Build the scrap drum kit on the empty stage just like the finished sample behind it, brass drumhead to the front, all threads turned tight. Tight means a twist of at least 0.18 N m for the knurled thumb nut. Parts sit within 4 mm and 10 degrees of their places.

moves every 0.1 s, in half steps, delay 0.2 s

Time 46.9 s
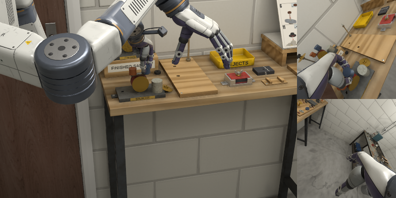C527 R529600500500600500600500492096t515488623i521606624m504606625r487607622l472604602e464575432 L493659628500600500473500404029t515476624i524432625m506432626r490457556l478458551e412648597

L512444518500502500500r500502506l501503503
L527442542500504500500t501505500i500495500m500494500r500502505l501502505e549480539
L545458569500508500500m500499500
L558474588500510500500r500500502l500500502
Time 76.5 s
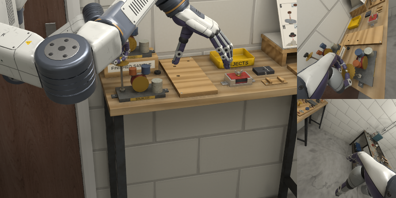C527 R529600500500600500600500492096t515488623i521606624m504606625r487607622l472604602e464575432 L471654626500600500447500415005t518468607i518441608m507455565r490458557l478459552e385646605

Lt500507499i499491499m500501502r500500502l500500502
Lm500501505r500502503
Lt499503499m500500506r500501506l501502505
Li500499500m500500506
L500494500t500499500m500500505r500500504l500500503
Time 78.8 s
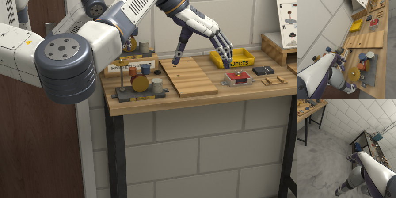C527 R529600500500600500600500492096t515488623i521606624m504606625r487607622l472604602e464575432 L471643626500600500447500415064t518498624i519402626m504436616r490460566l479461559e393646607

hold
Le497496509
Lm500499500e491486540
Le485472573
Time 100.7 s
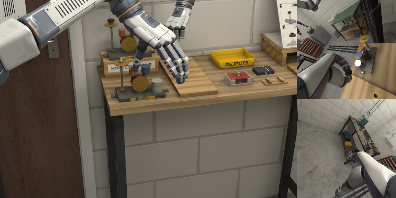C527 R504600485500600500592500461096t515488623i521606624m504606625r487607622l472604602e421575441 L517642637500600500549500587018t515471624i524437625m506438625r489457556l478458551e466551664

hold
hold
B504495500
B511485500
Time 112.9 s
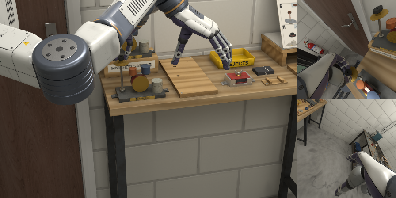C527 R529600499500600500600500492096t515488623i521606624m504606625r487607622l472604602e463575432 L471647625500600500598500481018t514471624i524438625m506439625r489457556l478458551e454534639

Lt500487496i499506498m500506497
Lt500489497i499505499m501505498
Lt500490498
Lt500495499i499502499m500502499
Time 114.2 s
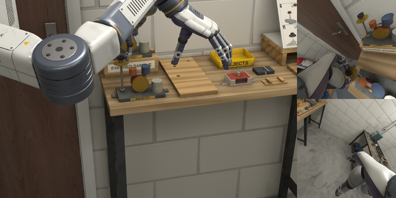C527 R529600499500600500600500492096t515488623i521606624m504606625r487607622l472604602e463575432 L472647625500600500589500454033t515477624i524430626m506429626r490458560l478460555e454534638

Lr500500502
Lr500500502l500500502
L500500500500494500500
L500500500500482500500l500500501
L500500500500452500500r500499501
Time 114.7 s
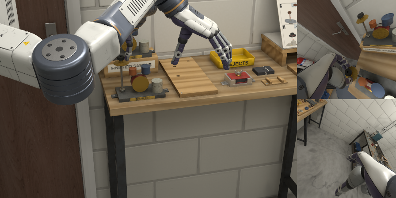C527 R529600499500600500600500492096t515488623i521606624m504606625r487607622l472604602e463575432 L472647625500600500589500454032t515477624i524430626m506429625r490460564l479461558e454534638

L500502500500420500500
L501502502500396500500
L499500503499388498500
L499500503499388498500
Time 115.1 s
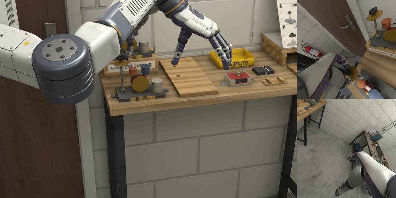C527 R529600499500600500600500492096t515488623i521606624m504606625r487607622l472604602e463575432 L472647625500600500598500482032t515477624i524430626m506429625r491460566l479461559e452536641

L500500500499388498500
L500500500500388500500
L500500500500388500500
L499500498500388500500
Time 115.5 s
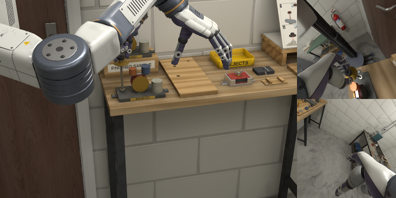C527 R529600499500600500600500492096t515488623i521606624m504606625r487607622l472604602e463575432 L472647625500600501583499556032t515477624i524430626m506429625r491460566l479461559e442540651

L499500498499390498500
L499500498499390498500
L499500498499388498500
L500500500500388500500
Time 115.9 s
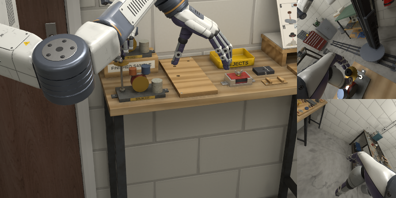C527 R529600499500600500600500492096t515488623i521606624m504606625r487607622l472604602e463575432 L472647625500600501520499598032t515477624i524430626m506429625r491460566l479461559e424542660

L500500500500388500500
L500500500500388500500
L499500503502388499500
L499500503502390499500
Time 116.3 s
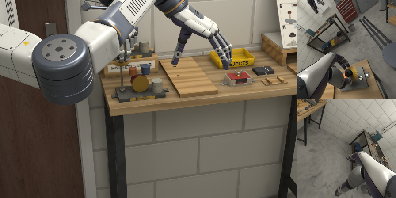C527 R529600499500600500600500492096t515488623i521606624m504606625r487607622l472604602e463575432 L472647625500600500446500584032t515477624i524430626m506429625r491460566l479461559e413535661

L498500501502390499500
L500500500502388499500
L500500500501388502500
L500500500501388502500
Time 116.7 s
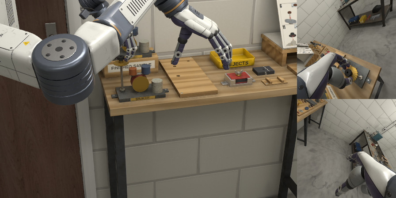C527 R529600499500600500600500492096t515488623i521606624m504606625r487607622l472604602e463575432 L472647625500600499403500523032t515477624i524430626m506429625r491460566l479461559e405536662

L501500502503390501500
L501500502503390501500
L501500502503388501500
L502500499503388501500
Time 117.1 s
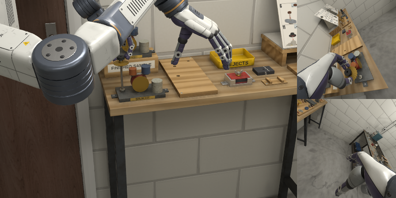C527 R529600499500600500600500492096t515488623i521606624m504606625r487607622l472604602e463575432 L472647625500600499415500448032t515477624i524430626m506429625r491460566l479461559e406553667

L502500499501388502500
L502500499501408502500e549606466
L502502499501432502500e553532478
L503500501503450501500e552482491
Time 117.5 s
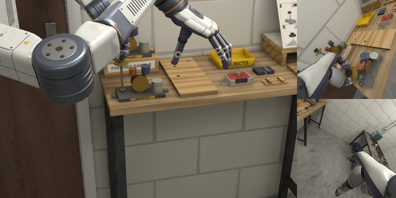C527 R529600499500600500600500492096t515488623i521606624m504606625r487607622l472604602e463575432 L471647625500600499474499403032t515477624i524430626m506429625r491460566l479461559e414584664

L502498503502456499500e547464494
L501500502500458500500e540468494
L501500502500466500500
L501500502500480500500e517488496
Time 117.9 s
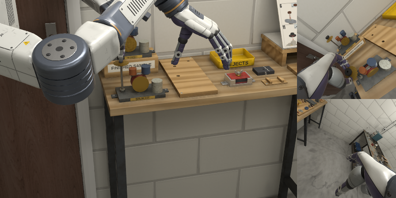C527 R529600499500600500600500492096t515488623i521606624m504606625r487607622l472604602e463575432 L471647625500600500514500401032t515477624i524430626m506429625r491460566l479461559e424585661

L500500500
hold
hold
hold
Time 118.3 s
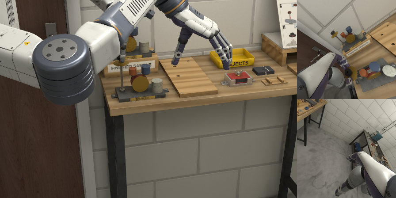C527 R529600499500600500600500492096t515488623i521606624m504606625r487607622l472604602e463575432 L472647625500600500530500405032t515477624i524430626m506429625r491460566l479461559e427582661

hold
hold
L502502499
hold
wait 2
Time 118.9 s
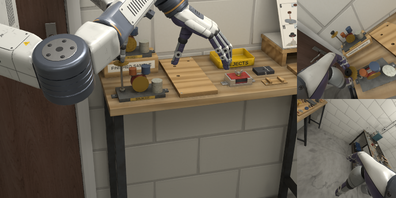C527 R529600499500600500600500492096t515488623i521606624m504606625r487607622l472604602e463575432 L472647625500600500530500405032t515477624i524430626m506429625r491460566l479461559e428582661

Lt500495500i500506500m500505500
hold
Lt500495500i500506500m500505500
Lt500497499i499502499m500502499
Lt501491498i499505499m500504499r499500498l500499499
Lt501486496i499507498m500506497r499500497l501500497
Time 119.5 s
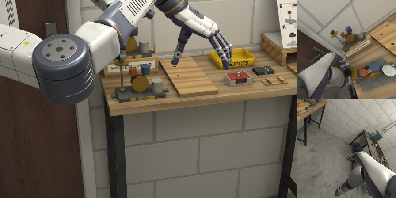C527 R529600499500600500600500492096t515488623i521606624m504606625r487607622l472604602e463575432 L472647625500600500530500405022t515472625i524435626m506434626r491460566l479461559e428582661

L502500499500504500500t501485496i499508498m500507498l501499497
L502498499500514500500t501487497i499507498r500500497
L500498500500536500500t501488497r500500497l501499498
L500498500500572500500t500490497m500506498l500500498
L498500501500598500500t500492498i499505499m500504499r500500497l500500498
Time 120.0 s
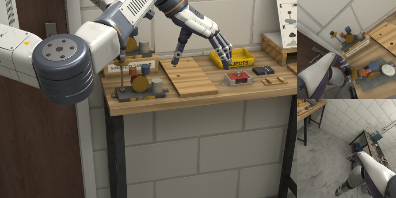C527 R529600499500600500600500492096t515488623i521606624m504606625r487607622l472604602e463575432 L472647625500600500526500404019t515469624i524436625m506435625r490460563l479460556e427582661

L497498499500612500500t500494498i499504499m500503499l500500498
L497498499500612500500i500503499r500499497l500499498
L499500498500614500500t500495499i500503499m500502499
L500500500500614500500
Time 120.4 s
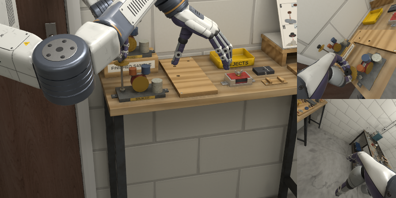C527 R529600499500600500600500492096t515488623i521606624m504606625r487607622l472604602e463575432 L472647625500600500469500405019t515470624i524436625m507435625r490460560l479460554e418575665

L500498500500614500500r500499500
L500498500499612498500t500493498m500503499
L498500501497610499500r500499500
L498500501497596499500t499494498
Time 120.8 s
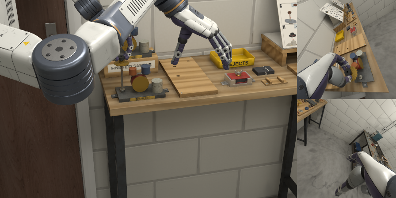C527 R529600499500600500600500492096t515488623i521606624m504606625r487607622l472604602e463575432 L472647625499600501411500454020t515471624i524436625m507435625r490459558l478459553e400560668

L501498502497568499500t499494499
L503498501499542498500t500492498i499504499r500499499
L503498501499528498500m500504499l500499499
L500498500499526498500r500499498e509482496
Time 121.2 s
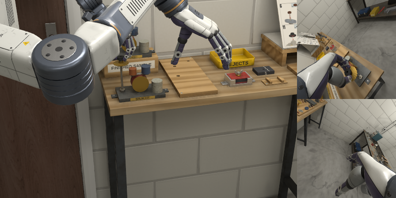C527 R529600499500600500600500492096t515488623i521606624m504606625r487607622l472604602e463575432 L471647625499600501401499517020t515471624i524436625m507435625r490458558l478459553e394548666

L500498500498526501500
L500498500498526501500t500493498
L501498502500526500500m499503498
L501498502500526500500t499494499i500503499
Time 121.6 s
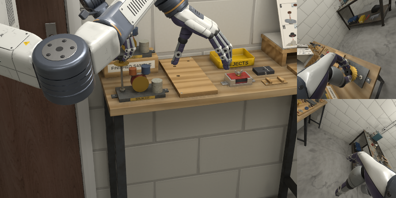C527 R529600499500600500600500492096t515488623i521606624m504606625r487607622l472604602e463575432 L472647625500600500407500536020t515470624i524436625m507435625r490457556l478458552e397544665

L501498502500526500500m500503499r500500501
L502498499499530498500t499493498i499504499
L501500497499532498500i499504499
L501500497500532500500i499503499
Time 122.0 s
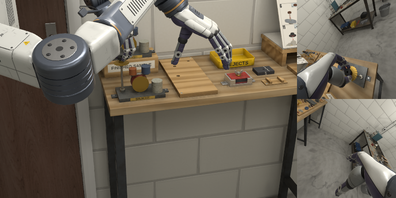C527 R529600499500600500600500492096t515488623i521606624m504606625r487607622l472604602e463575432 L472647625500600500414499552020t515471624i524436625m506436625r490457556l478458551e409533661

L499500498500532500500t500494499e556476469
L497500499500532500500e545486477
L498500501500534500500t500493498i500504499
L500498500501556502500r500500499
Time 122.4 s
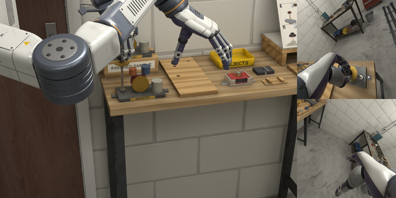C527 R529600499500600500600500492096t515488623i521606624m504606625r487607622l472604602e463575432 L472647625501600500426500567020t515471624i524436625m506435625r490457557l478458552e423525654

L500500500501586502500i500503499
L502500499499606503500
L501500497498612501500e570518461
L499498498498612501500t500492498i499504499m500504498e541528486
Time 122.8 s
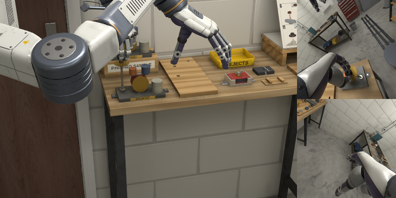C527 R528599499500600500600500492096t515488623i521606624m504606625r487607622l472604602e463575432 L472647625501600501459500591020t515471624i524436625m506435625r490457557l478458552e436523646

L498498501500614500500t500491498e526532499
L498498504500612500500e525530497
L499500503500612500500i499505499l500500499e527528493
L502500499500612500500e524524493
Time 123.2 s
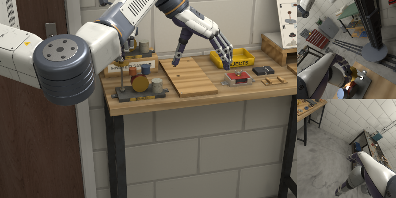C527 R529600499500600500600500492096t515488623i521606624m504606625r487607622l472604602e463575432 L472647624500600500535500594019t515470624i524436625m506436625r490457556l478458551e446528642

L503498498502612499500e525518487
L502498499502612499500e523512484
L500498500500612500500e520508486
L499498498500614500500t499492498i499503499e515506490
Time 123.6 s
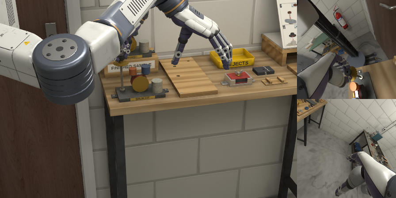C527 R529600499500600500600500492096t515488623i521606624m504606625r487607622l472604602e463575432 L472647625500600500590500543019t515470624i524436625m506436625r490457556l478458551e451533640

L501498497500610500500e510500490
L501498497500578500500t499493498m500503499
L501498497500536500500
Li500504499
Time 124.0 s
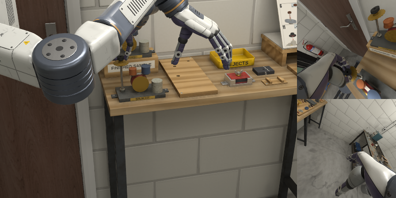C527 R529600499500600500600500492096t515488623i521606624m504606625r487607622l472604602e463575432 L472647625500600500595500468020t515471624i524436625m506436625r490457556l478458551e454534638

Lt499492498
hold
hold
hold
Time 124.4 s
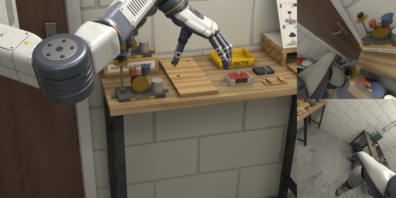C527 R529600499500600500600500492096t515488623i521606624m504606625r487607622l472604602e463575432 L472647625500600500589500454020t515471624i524436625m507435625r490457556l478458551e455534637

hold
L498496501
hold
hold
L499498498
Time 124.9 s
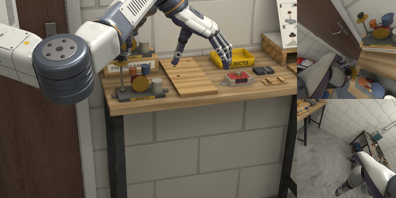C527 R529600499500600500600500492096t515488623i521606624m504606625r487607622l472604602e463575432 L472647625500600500589500454020t515470624i524436625m507435625r490457556l478458551e455533637

Lt500493498i499503499l501500501
Lt500496499i500502499m500502499
Lt500499500i500501500m500501500l499500500
L500500500t500502500i500498500m500498500l500500499
Lt500504500i500496500m500496500
Lt500504500i500495500m500495500
Lt500504500i500496500r500500501l500500501
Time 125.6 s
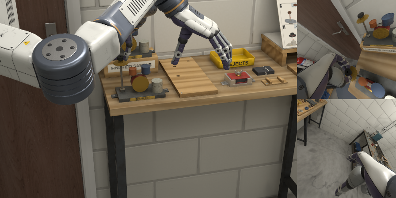C527 R529600499500600500600500492096t515488623i521606624m504606625r487607622l472604602e463575432 L472647625500600500589500454022t515472624i524436625m507435625r490457556l477458551e455533637

Lr500501502l501503503
Lr500502506l500501504
L500500500500498500500r500501504l501502506
L500500500500488500500
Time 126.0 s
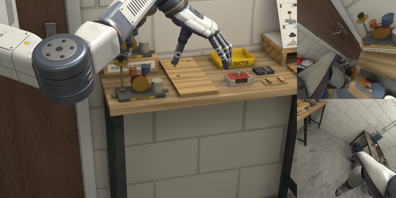C527 R529600499500600500600500492096t515488623i521606624m504606625r487607622l472604602e463575432 L472647625500600500589500454031t515476624i524431625m507430625r490458557l478459551e455533637

L500500500500466500500r500500502l501501504
L500500500500432500500i499499500
L500500500500404500500r500500502l500500502
L501500502500390500500r500500502
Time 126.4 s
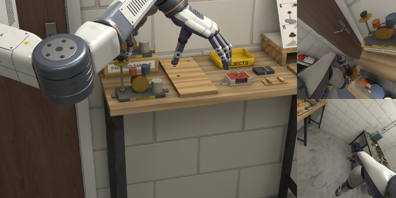C527 R529600499500600500600500492096t515488623i521606624m504606625r487607622l472604602e463575432 L472647625500600500593500463031t515476624i524430625m507430625r490459561l479461557e454534638

L499500503499388498500l500500501
L498500501499388498500r500500502
L497500499500388500500
L500500500500388500500r500501501
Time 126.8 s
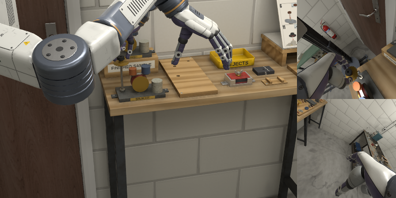C527 R529600499500600500600500492096t515488623i521606624m504606625r487607622l472604602e463575432 L472647625500600500595500531032t515476624i523430625m507430625r490459564l478461559e447538647

L500500500499390498500r500501501
L500500500499388498500
L499500498499388498500
L499500498500388500500
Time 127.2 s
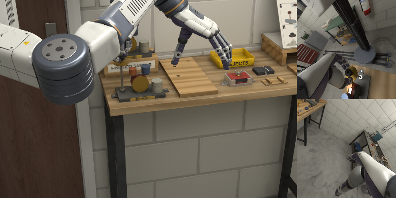C527 R529600499500600500600500492096t515488623i521606624m504606625r487607622l472604602e463575432 L472647625500600501546499589032t515476624i523430625m507430625r490460566l479461559e431541657

L501500497500388500500
L500500500500388500500
L500500500500388500500
L499500503502388499500
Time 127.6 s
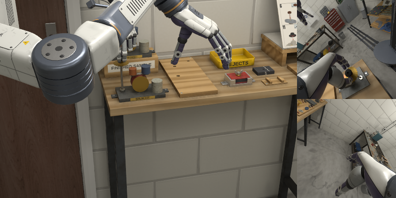C527 R529600499500600500600500492096t515488623i521606624m504606625r487607622l472604602e463575432 L472647624500600500471500596032t515476624i523429625m507430625r490460566l479461559e416538661

L499500503502390499500
L498500501502388499500
L500500500502390499500
L500500500502390499500
